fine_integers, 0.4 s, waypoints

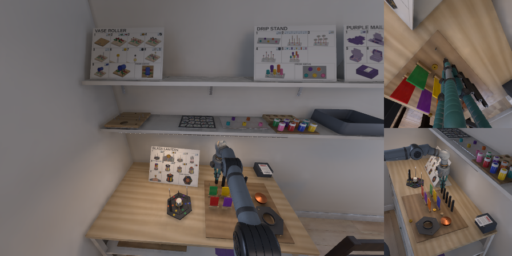R 747 14 115, 4 0 -100, 100 0 4, 13. Base. Camera 31 174 918, 88 5 -47, 5 -100 0
74748,1390,11524,22063,21971,441,1319,0,0,0

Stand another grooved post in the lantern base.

74748,1390,12324,22057,21962,465,638,76,43,0
